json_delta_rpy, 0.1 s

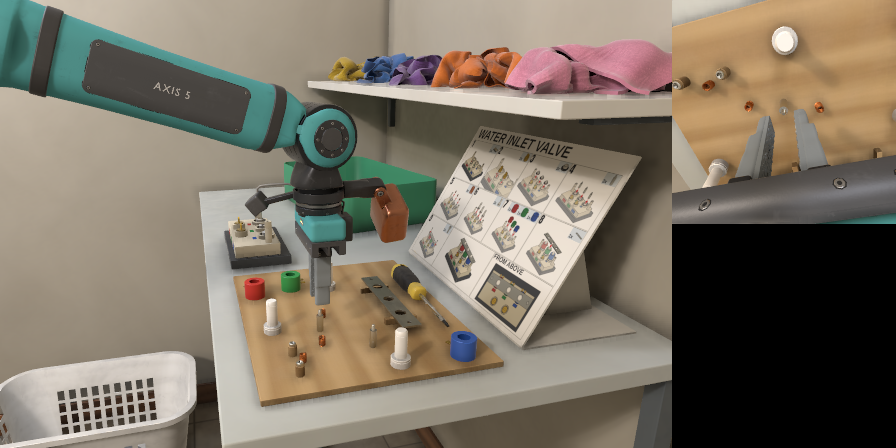R 690 -91 71, 0 0 -100, 32 95 0, 21. Camera 323 -680 376, 54 80 -28, 83 -56 -1

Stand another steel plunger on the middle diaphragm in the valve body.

{"arm": {"position": {"x": 0.4, "y": -0.1, "z": -5.1}}}
